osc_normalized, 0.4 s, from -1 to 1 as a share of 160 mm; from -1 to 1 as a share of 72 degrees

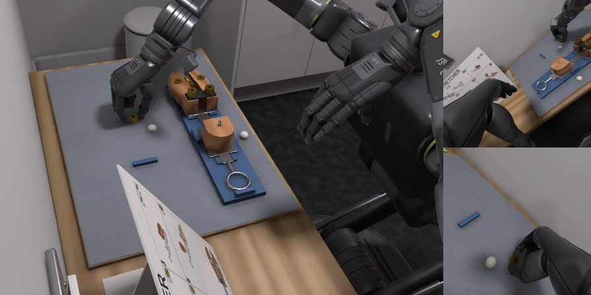R 606 -180 28, 0 1 -100, 98 21 0, 6, tips 15 32 124, 15 62 125, 6 44 73, -10 40 64, -22 39 58. L 310 106 208, 0 0 -100, -100 0 0, 96, tips 15 12 123, 21 -106 124, 4 -106 125, -13 -107 122, -28 -104 102. Camera 715 605 718, -27 -66 -70, -95 30 9

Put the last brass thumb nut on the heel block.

[-0.034, 0.024, 0.087, 0.000, 0.001, 0.084, 1.00, 0.000, 0.010, -0.005, 0.004, -0.006, -0.002, 0.001, 0.002, -0.016, 0.001, -0.001, -0.018, 0.001, 0.006, -0.017, 0.000, 0.000, 0.000, 0.000, 0.000, 0.000, -1.00, 0.000, 0.000, 0.000, 0.000, 0.000, 0.000, 0.000, 0.000, 0.000, 0.000, 0.000, 0.000, 0.000, 0.000, 0.000]
